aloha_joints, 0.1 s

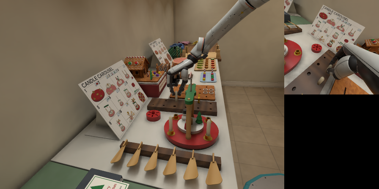R joints 50 40 94 52 46 -101, 598 -388 82, 10 20 -97, 99 -11 8, 0, tips 21 52 176, 22 83 178, 9 62 102, -14 57 90, -30 56 82. Torso joints 536. Base. Camera 767 499 485, 3 -91 -41, -100 1 -10
[0.867, 0.691, 1.633, 0.907, 0.808, -1.757, 0.00, 0.021, 0.052, 0.176, 0.022, 0.083, 0.178, 0.009, 0.062, 0.102, -0.014, 0.057, 0.090, -0.030, 0.056, 0.082, 0.536, 0.000, 0.000, 0.000]

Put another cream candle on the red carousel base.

[0.867, 0.673, 1.632, 0.885, 0.817, -1.734, 0.00, 0.022, 0.059, 0.175, 0.023, 0.076, 0.176, 0.009, 0.062, 0.097, -0.014, 0.057, 0.086, -0.029, 0.057, 0.078, 0.536, 0.000, 0.000, 0.000]
